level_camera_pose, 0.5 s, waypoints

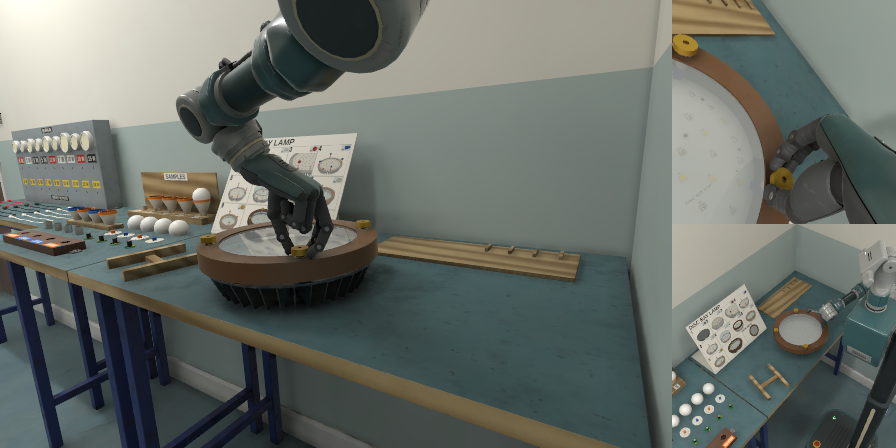R -60 147 553, 0 100 1, 99 0 -14, 16, tips 18 31 124, 24 60 125, 6 65 126, -11 43 56, -22 42 51. Base. Camera 249, -1 21 98, 100 5 0
R485537388500600501599500486016t500500500i500500500m500500500r500500500l500500500 B500500500

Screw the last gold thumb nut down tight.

R485537388499600500599501486033t498492500i500511500m500509499r500499504l501498502
